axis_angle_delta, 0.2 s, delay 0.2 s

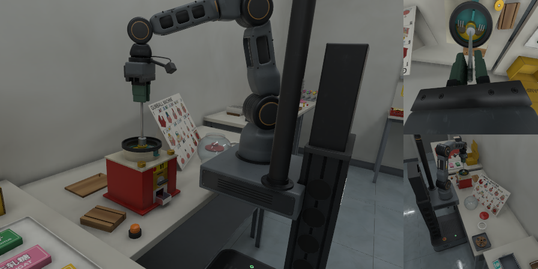R 352 274 334, 0 -1 -100, -34 94 -1, 16. Base. Camera -221 855 464, 50 -82 -29, -85 -53 5

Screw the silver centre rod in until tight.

position: 0.0 0.0 0.0; rotation: 0.00 0.01 1.00 52.7
base: 0.0 0.0 0.0
